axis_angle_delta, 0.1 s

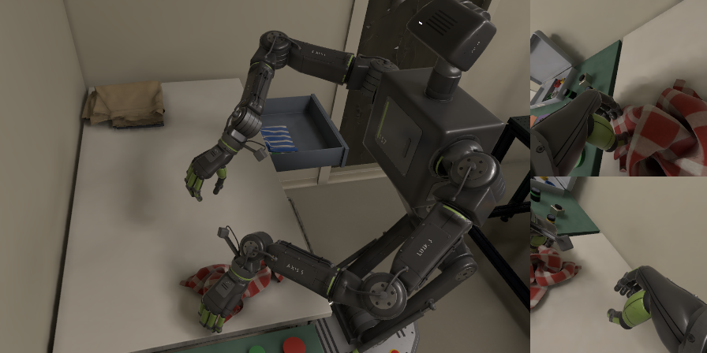R 570 -96 978, 11 0 -99, 95 31 10, 36, tips 15 22 124, 21 72 126, 4 72 125, -13 73 122, -28 75 109. L 598 171 815, 2 1 -100, -89 -45 -2, 33, tips 15 -23 124, 21 -70 125, 4 -70 125, -13 -71 122, -28 -73 109. Base. Camera 689 701 1759, -25 -71 -66, -96 28 6

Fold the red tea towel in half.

right position: 0.1 0.0 0.0; gripper: 3.6; thumb: -0.1 0.0 0.0; index: 0.0 0.0 0.0; middle: 0.0 0.0 0.0; ring: 0.0 0.1 0.0; little: 0.0 0.1 0.0
left position: -0.1 0.0 -0.3; rotation: 0.78 0.56 0.28 0.1; thumb: 0.1 -0.3 0.0; index: 0.0 0.0 0.0; middle: 0.0 0.0 0.0; ring: 0.0 0.3 0.0; little: 0.0 0.3 0.0
base: 0.0 0.0 0.0
